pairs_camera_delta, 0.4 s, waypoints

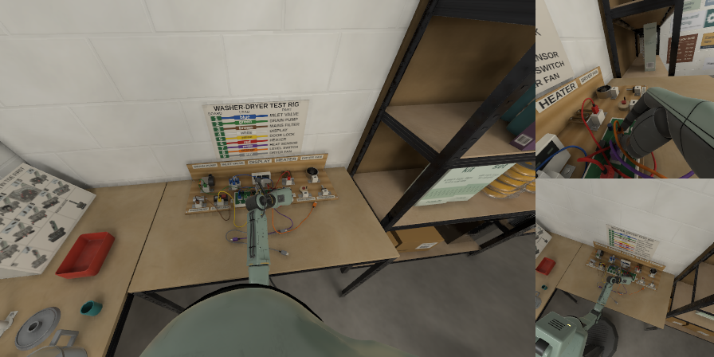R 73 77 964, -1 1 100, 100 -8 1, 0, tips 21 43 147, 21 72 150, 9 54 75, -13 51 67. Base. Head -17 46. Camera 1627, 0 -70 -72

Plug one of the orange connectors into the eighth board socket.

position x=-1 y=+8 z=+10 rotation rx=-1.0 ry=-1.9 rz=-2.6 grip=-1 thumb thumb_x=+2 thumb_y=+21 thumb_z=-8 index index_x=+4 index_y=-24 index_z=-9 middle middle_x=+0 middle_y=-1 middle_z=+0 ring ring_x=+0 ring_y=+0 ring_z=+0 | base forward=+0 left=+0 turn_left=+0.0
